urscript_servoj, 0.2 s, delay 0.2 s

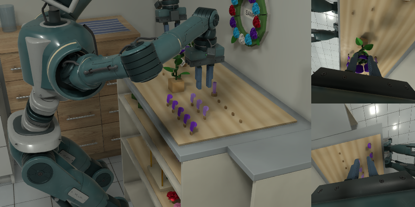R joints 141 63 -126 104 -67 95 128, 412 -342 181, 1 0 -100, -100 5 -1, 23. L joints 131 17 -117 83 137 -76 141, 470 26 207, 0 -19 -98, 100 -5 1, 29. Torso joints 313. Base. Camera -158 -1390 713, 32 83 -45, 93 -37 -2
servoj([2.4664, 1.1038, -2.2018, 1.8167, -1.1736, 1.6616, 2.2293]) # right
rq_move(202) # right
servoj([2.2867, 0.2895, -2.0474, 1.4481, 2.3920, -1.3179, 2.4557]) # left
rq_move(188) # left
set_torso([0.313])
set_base([0.000, 0.000, 0.0000])

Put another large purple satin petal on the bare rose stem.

servoj([2.4668, 1.1028, -2.2014, 1.8155, -1.1728, 1.6626, 2.2290]) # right
servoj([2.2978, 0.2835, -2.0685, 1.4508, 2.4091, -1.3043, 2.4450]) # left
rq_move(194) # left
